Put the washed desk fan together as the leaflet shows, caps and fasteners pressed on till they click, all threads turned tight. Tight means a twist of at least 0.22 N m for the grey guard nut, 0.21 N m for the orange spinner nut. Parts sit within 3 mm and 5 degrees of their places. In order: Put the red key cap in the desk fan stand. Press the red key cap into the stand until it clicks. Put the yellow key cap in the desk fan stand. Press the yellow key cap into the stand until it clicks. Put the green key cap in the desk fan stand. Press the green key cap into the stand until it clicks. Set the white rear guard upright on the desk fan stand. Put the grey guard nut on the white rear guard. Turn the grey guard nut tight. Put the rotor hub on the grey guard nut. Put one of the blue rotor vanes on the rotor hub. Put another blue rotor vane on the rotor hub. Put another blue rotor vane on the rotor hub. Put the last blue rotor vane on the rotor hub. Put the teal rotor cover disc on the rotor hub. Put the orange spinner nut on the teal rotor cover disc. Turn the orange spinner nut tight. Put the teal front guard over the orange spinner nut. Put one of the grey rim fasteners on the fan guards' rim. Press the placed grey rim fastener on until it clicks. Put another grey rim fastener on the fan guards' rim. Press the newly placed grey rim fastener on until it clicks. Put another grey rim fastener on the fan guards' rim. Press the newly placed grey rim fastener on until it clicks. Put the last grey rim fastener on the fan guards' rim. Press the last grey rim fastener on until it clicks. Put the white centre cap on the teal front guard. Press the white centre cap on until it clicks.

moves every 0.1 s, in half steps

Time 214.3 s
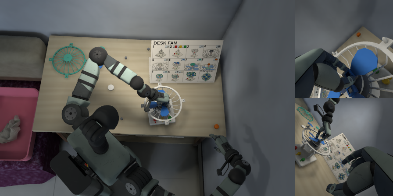C569 R600815320484592536463461584035t512507604i513572605m506537562r491534555e570785235 L544850378509599493401508486005t513473604i513449605m506462553r492464547e458783415

L506524494512500522500
L505518496510500518500
Lt501491498i502511496
hold
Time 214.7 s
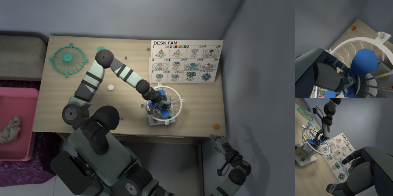C569 R601815320484592536463461584035t512507604i513572605m506537562r491534555e570785235 L545853378499600498401499487005t513473604i513449605m506462553r492464547e466782411

hold
hold
hold
Lt500492497i501508497
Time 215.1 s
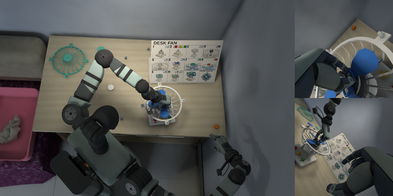C569 R601815320484592536463461584035t512507604i513572605m506537562r491534555e570785235 L545853378500600498401499487005t513474605i513450605m506462553r492464547e466782411

Lt500497499i500503499
Lt501500500i500499500
Lt500501500
Li500499500
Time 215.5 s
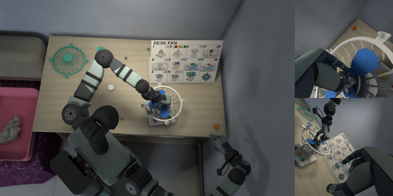C569 R601815320484592536463461584035t512507604i513572605m506537562r491534555e570785235 L544853378500600498401499487007t513475605i513448605m506462553r492464547e466782411

Lt500501500
Lt500503500i500498500
Lt500505500i500495500m500500502r500501502
Lt500504500m500499503r500501504
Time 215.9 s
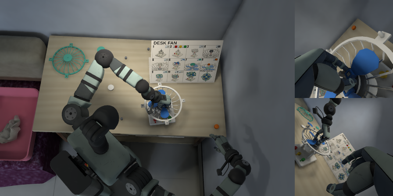C569 R601815320484592536463461584035t512507604i513572605m506537562r491534555e570785235 L545853378500600498401499487012t513478605i513445605m506462554r492465548e466782411

Lm500500505r500501504
L498494499t499500500m500500505r500501505
L497472501500496500500t499503500i499497500m500501504r500501504
L494444501498490499500r500501504
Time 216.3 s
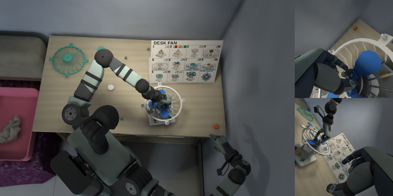C569 R601815320484592536463461584035t512507604i513572605m506537562r491534555e570785235 L545849378500600498401499485016t513481605i513441605m506462559r492466554e466781410

L480416509497476501500t500502500m500500502
L462402524496460502500i500499500
L437410541496448502500
L416432556495442504500m500500501e435432483
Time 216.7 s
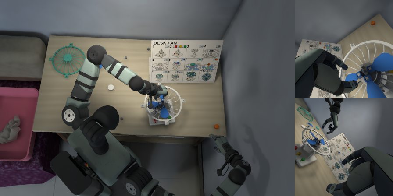C569 R601815320484592536463461584035t512507604i513572605m506537562r491534555e570785235 L535831384500600495410498456018t512482605i513439605m506462561r492466555e459768407

L403458565493438503500e425430477
L402478567494436501500m500501501e424436472
L403496565493436500500e432448470
L407506563493434500500e443462474
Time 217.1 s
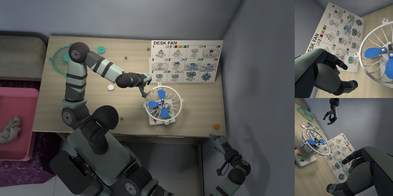C569 R600815320484592536463461584035t512507604i513572605m506537562r491534555e570785235 L515827398502599490440494420018t512482605i513439605m506463562r492466555e442755402

L410512562493434500500e457472478
L413518561494436499500e464488490
L415522558494436499500e470494496
L414526555494436499500e475496494
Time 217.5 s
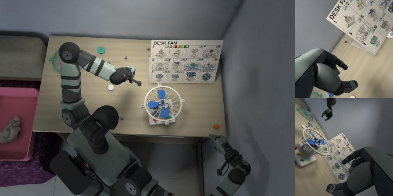C569 R601815320484592536463461584035t512507604i513572605m506537562r491534555e571785235 L498831410509599488484489402018t512482605i513439605m506463562r492466555e433751399

L417528555495436497500e480496495
L417532555496434495500e482500498
L417534555496434495500e486502501
L418538553498436496500e489504503
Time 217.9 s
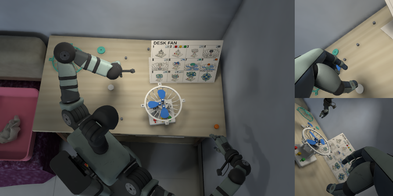C569 R601815320484592536463461584035t512507604i513572605m506537562r491534555e571785235 L483837420516598490525486404018t512482605i513439605m506463562r492466555e428751399

L420540554498436496500e488514512
L420544554499436494500e493514512
L417548555499436494500e491518518
L415552553500436493500
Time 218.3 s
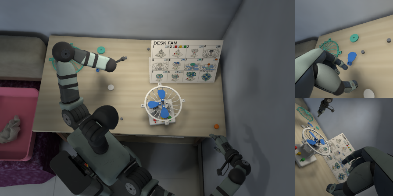C569 R601815320484592536463461584035t512507604i513572605m506537562r491534555e571785235 L464848434523597499569483430018t512482605i513439605m506463562r492466555e425754401

L414560555500436493500
L414566555501436494500
L418572553501440494500
L426576548500446496500
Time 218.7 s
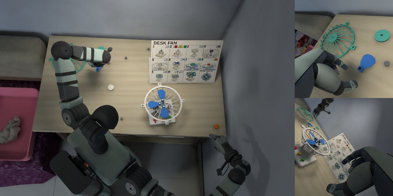C569 R600815320484592536463461584035t512507604i513572605m506537562r491534555e571785235 L447862445526596511592479468018t512482605i513439605m506463562r492466555e420764408

L443570535502458497500
L462556524504470498500
L478540512503482499500
L488528504501488498500
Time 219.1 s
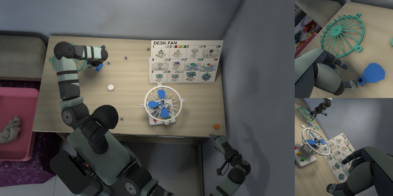C569 R600815320484592536463461584035t512507604i513572605m506537562r491534555e571785235 L439874450524596517597478486018t512482605i513439605m506463562r492466555e421773413

L497516501501494498500
L500510500
L498504499500498500500
hold
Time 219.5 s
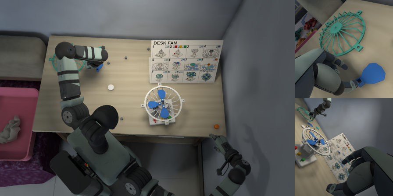C569 R600815320484592536463461584035t512507604i513572605m506537562r491534555e571785235 L439876450524595518597477489018t512482605i513439605m506463562r492466555e421775414

L498498499500500500500
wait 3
L499500497
hold
L501500498
hold
hold
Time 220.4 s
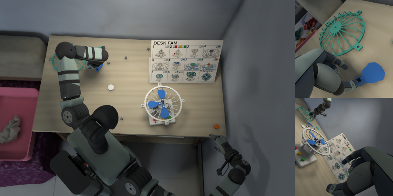C569 R600815320484592536463461584035t512507604i513572605m506537562r491534555e571785235 L440876450524595518597478489018t512482605i513439605m506463562r492466555e422775414

hold
L503520495
L507542493
L509548496502498501500
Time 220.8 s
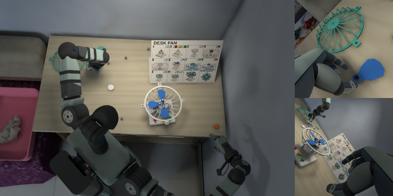C569 R600815320484592536463461584035t512507604i513572605m506537562r491534555e571785235 L441882449524595518597478489018t512482605i513439605m506463562r492466555e424777416

L509542501t500498500i500502500
L506532501500500500500t500495500i500505500
L503520502t500495500i500505500
Lt500495500i500505500
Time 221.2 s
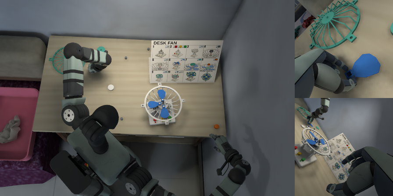C569 R600815320484592536463461584035t512507604i513572605m506537562r491534555e571785235 L442887450523596518597478490012t513478605i513443605m506463562r492466555e429781418

L498502499t500496500i500505500
Lt500496500i500505500
Lt500496500i501506500
Lt500495500i501506500
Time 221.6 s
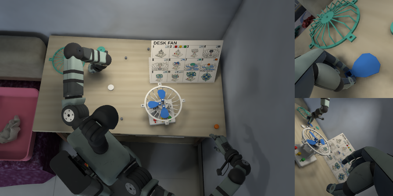C569 R600815320484592536463461584035t512507604i513572605m506537562r491534555e570785235 L442888450523595518597478489006t513474605i513448606m506463562r492466555e429782418

Lt500496499i501504499
Lt501492497i501508497m500500498r500500498
Lt501489496i501511496m500500497
Lr500500497
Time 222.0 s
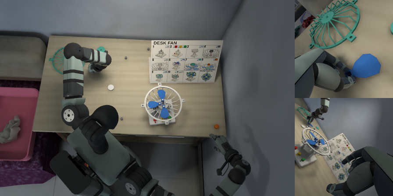C569 R600815320484592536463461584035t512507604i513572605m506537562r491534555e571785235 L442888450524595518597478489004t513473604i513449606m506463560r492466554e429782418

Lt501488497i502511496m500500497
L498494499r500500498
L498472499m500500497r500500498
L502446497500504500500e480470487
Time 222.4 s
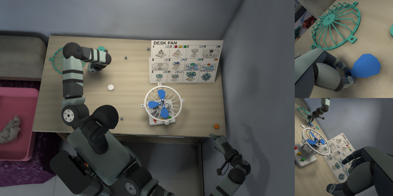C569 R600815321484592536463461584035t512507604i513572605m506537562r491534555e571785235 L442884450523595518597478489004t513473605i513450605m506463557r492466551e428780418

L517418487502512501500m500500497r500500498e482454480
L535402474503520502500
L556402462505524503500m500500498r500499498
L574414452505528503500e549426462
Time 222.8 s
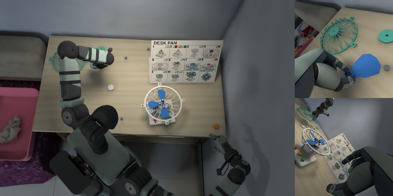C569 R600815320484592536463461584035t512507604i513572605m506537562r491534555e570785235 L451865444525595517595480474004t513473605i513450605m506463554r492466549e426769412

L586428445505530503500m500499498r500499498e566430458
L591438441505532503500
L594446438505534503500
L594452438505536503500
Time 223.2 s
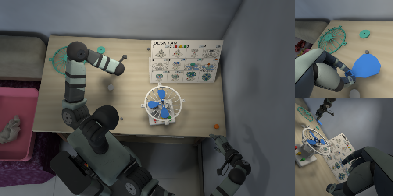C569 R601815320484592536463461584035t512507604i513572605m506537562r491534555e571785235 L472852432526595515586484451005t513473605i513449605m506462553r492465547e440755403

L595458437506538501500r500499499
L598462436507538500500
L599466434507538500500
L599470434507538500500e562486453
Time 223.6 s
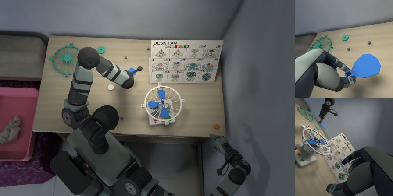C569 R601815320484592536463461584035t512507604i513572605m506537562r491534555e571785235 L493844418529595513569488429005t513473605i513450605m506462553r492464547e454749392

L601474435507538500500e558492456
L601478435506538499500e558494451
L599480434507538497500e558496449
L599482434507536497500
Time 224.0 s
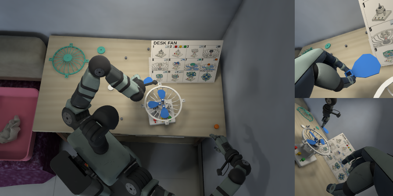C569 R601815320484592536463461584035t512507604i513572605m506537562r491534555e570785235 L515840405533594509547492412005t513473605i513450605m506462553r492464547e466747382

L601488435507534497500
L601494435507532497500
L598500436505530496500
L592504439504526498500e554530465
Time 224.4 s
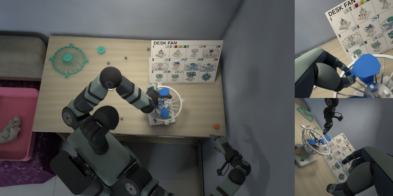C569 R601815320484592536463461584035t512507604i513572605m506537562r491534555e571785235 L537839391536593505526495403005t513473605i513450605m506462553r492464547e478749371

L574510452504520498500e548532476
L552516466502514497500
L531516479
L515514488501504498500
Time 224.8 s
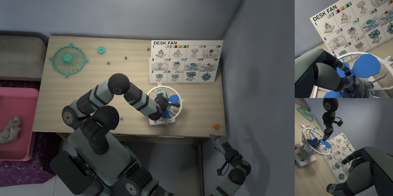C569 R601815320484592536463461584035t512507604i513572605m506537562r491534555e571785235 L548842385537593503518496402005t513473605i513450605m506462553r492464547e486755366

L505512496501504498500
L500508500
L497504501
hold
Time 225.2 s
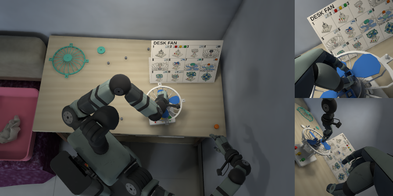C569 R601815320484592536463461584035t512507604i513572605m506537562r491534555e570785235 L549844384538593503516497401005t513473605i513450605m506462553r492464547e487756366

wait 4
L494498501
hold
hold
hold
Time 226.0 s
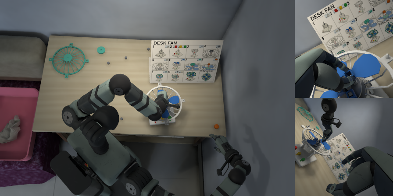C569 R601815320484592536463461584035t512507604i513572605m506537562r491534555e570785235 L548844384538593503516497401005t513473605i513450605m506462553r492464547e487756366

L494506501499504497500
L492514502499506494500
L493516500499504494500
L496514500
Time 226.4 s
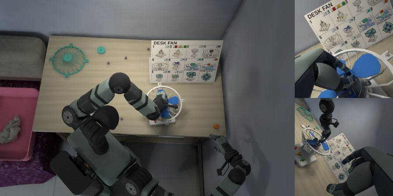C569 R601815320484592536463461584035t512507604i513572605m506537562r491534555e570785235 L548847384540592501513496401005t513473605i513450605m506462553r492464547e487756368

L497512501
L499510502t502488496
L497512501
L497516501
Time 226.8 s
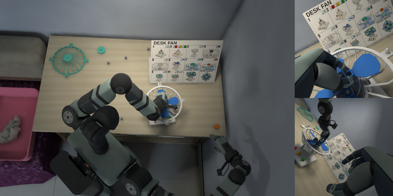C569 R601815320484592536463461584035t512507604i513572605m506537562r491534555e570785235 L548850384540592501513496401004t513473604i513449605m506462553r492464547e488758368

L497520501499500502500
L498520503
L496514502499500502500
hold
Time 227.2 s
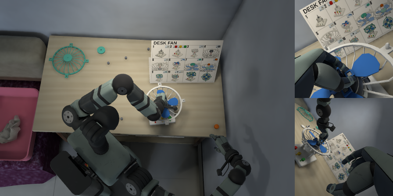C569 R601815320484592536463461584035t512507604i513572605m506537562r491534555e570785235 L548853384539592501513495401005t514473605i513450605m506462553r492464547e490760368

hold
Lt500491498i501508498
Lt500497499i500503499
L497500501t500501500i500499500
hold
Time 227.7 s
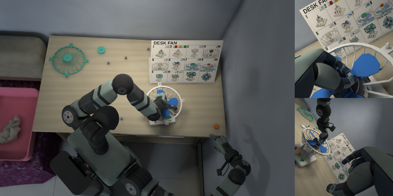C569 R601815320484592536463461584035t512507604i513572605m506537562r491534555e571785235 L548853385539592501513495401007t514475605i513449605m506462552r492464547e490760369

Li500499500
Lt500501500i500499500
Lt500503500i500497500
Lt500505500i500494500m500501502r500501503
Lt499504500m500500504r500502505
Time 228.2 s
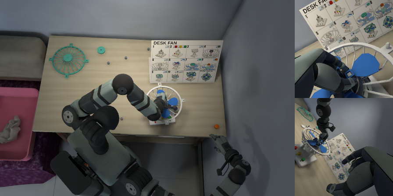C569 R601815320484592536463461584035t512507604i513572605m506537562r491534555e571785235 L548853385539592501513495401010t514477605i513447605m506462553r492464547e490760369

Lt499501500m500500505r500502506
L496494500m499500505r500501505
L489474503500502500500t499503500i499496500m499500505r500500504
L479452508t499507500i499493500m500500502
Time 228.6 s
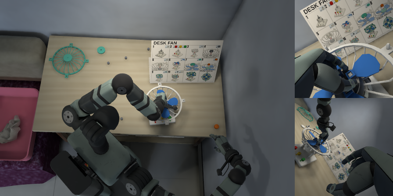C569 R601815320484592536463461584035t512507604i513572605m506537562r491534555e570785235 L547851385539592500513495401015t513480605i513441605m505463559r492466554e489759369

L461446530499506502500t499510500i499490500m500500502
L442452556500510504500t500511500i500489500
L426468579500514507500t500511500i500489500m500501502
L417484590502516508500t500511500i500489500
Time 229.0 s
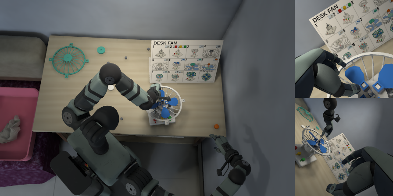C569 R601815320484592536463461584035t512507604i513572605m506537562r491534555e570785235 L539842393537593498507495400031t513490605i512430606m505463561r492466555e475750378

L413498595502516508500t500509500i500492500
L412506594501518510500e405504578
L413510592501520510500e402514576
L412514594503520511500i500499500e398520566
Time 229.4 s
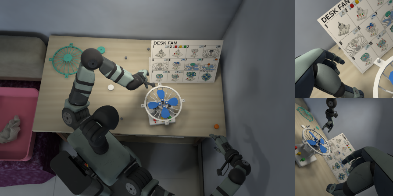C569 R601815320484592536463461584035t512507604i513572605m506537562r491534555e570785235 L518843414529595494493496400046t512501605i512421606m505464562r492466555e454750393

L413518592504520509500e398528559
L413520592504520509500e396536551
L413522592504522512500e398540543
L414524590504522512500e402546533
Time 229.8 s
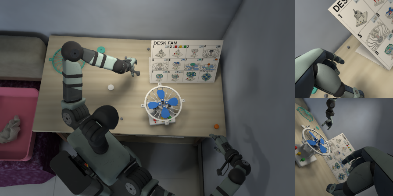C569 R600815320484592536463461584035t512507604i513572605m506537562r491534555e570785235 L500847434521597492478497402047t513501605i512420606m505464562r492466555e431756404

L414526590505522510500
L414528590505524510500
L415532588507524511500
L416534587508522510500
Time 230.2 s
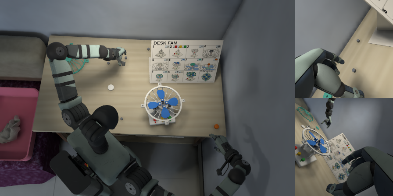C569 R600815320484592536463461584035t512507604i513572605m506537562r491534555e570785235 L482854453512599493462498407047t513501605i512420606m505464562r492466555e413767408

L416534587506520509500
L416536587506520509500
L417540585506520509500
L418542583506518509500
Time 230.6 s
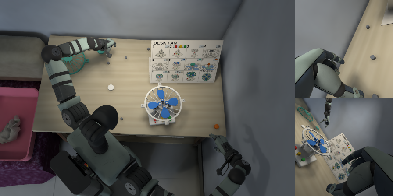C569 R600815320484592536463461584035t512507604i513572605m506537562r491534555e571785235 L464862471506600495449499414047t513501605i512420606m505464562r492466555e406775410

L422546581507516507500
L428548575506514506500
L443544559504512505500
L459536540503508502500
